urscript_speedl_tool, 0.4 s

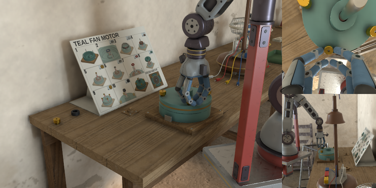R 172 422 980, -1 100 0, 90 0 43, 25, tips 18 -21 146, 18 20 146, -18 9 143, -18 -9 143. Base. Camera 530, 0 38 93, 100 0 0

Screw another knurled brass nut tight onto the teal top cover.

speedl(in_tool([0.017, 0.034, -0.001, -0.01, 0.00, -2.19]), a=5)
rq_move(199)
set_thumb([0.000, 0.003, 0.003])
set_index([0.000, 0.000, 0.000])
set_middle([0.000, 0.014, 0.005])
set_ring([0.000, -0.014, 0.005])
set_base([0.000, 0.000, 0.000])
